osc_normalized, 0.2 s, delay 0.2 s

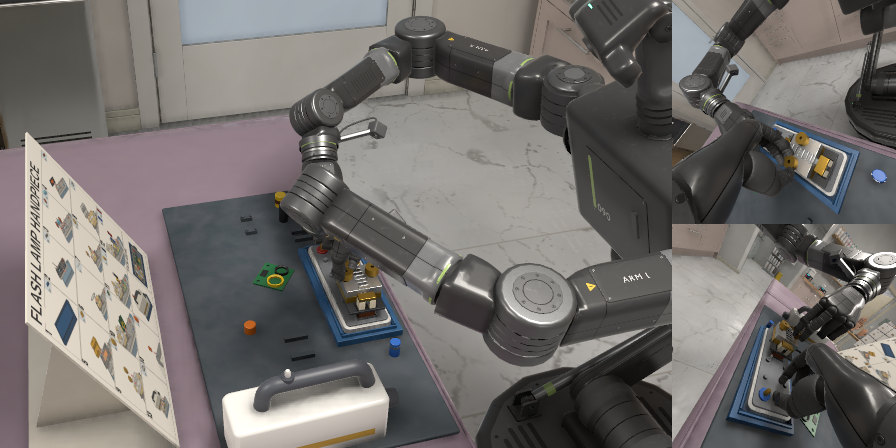R 523 -206 53, 5 26 -97, 21 94 26, 3, tips 16 35 124, 16 61 125, 6 44 74, -10 40 66, -21 39 60. L 549 -89 101, 0 0 -100, 58 81 0, 9, tips 14 -34 123, 25 -62 126, 6 -56 125, -10 -41 57, -22 -41 52. Camera 921 868 950, -28 -75 -60, -94 33 3

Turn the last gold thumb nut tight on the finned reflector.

[0.000, 0.000, 0.000, 0.000, 0.000, 0.000, 0.61, 0.000, 0.000, 0.000, 0.000, 0.000, 0.000, 0.000, 0.000, 0.000, 0.000, 0.000, 0.000, 0.000, 0.000, 0.000, 0.002, 0.002, -0.001, 0.005, 0.007, -0.044, 1.00, 0.000, -0.005, -0.006, 0.000, 0.000, 0.000, 0.005, 0.002, 0.000, 0.002, -0.011, -0.003, 0.000, 0.000, 0.000]
